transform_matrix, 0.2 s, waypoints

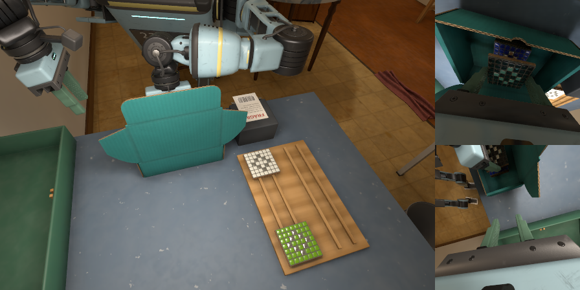R 583 -72 1031, -4 20 -98, 95 30 2, 35. L 516 110 888, 35 14 -92, -37 93 0, 81. Base. Camera 938 259 1404, -59 -5 -81, -10 99 2
right matrix: -0.295 0.955 -0.038 0.583 0.933 0.297 0.201 -0.072 0.203 0.024 -0.979 1.031; gripper: 0.035
left matrix: -0.861 -0.367 0.353 0.516 -0.339 0.930 0.140 0.110 -0.380 0.001 -0.925 0.888; gripper: 0.081
base: 0.000 0.000 0.000

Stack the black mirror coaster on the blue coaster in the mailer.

right matrix: -0.295 0.955 -0.039 0.582 0.933 0.297 0.201 -0.071 0.203 0.023 -0.979 1.031
left matrix: -0.863 -0.369 0.345 0.517 -0.342 0.929 0.139 0.111 -0.372 0.002 -0.928 0.859; gripper: 0.075
base: 0.000 0.001 0.000
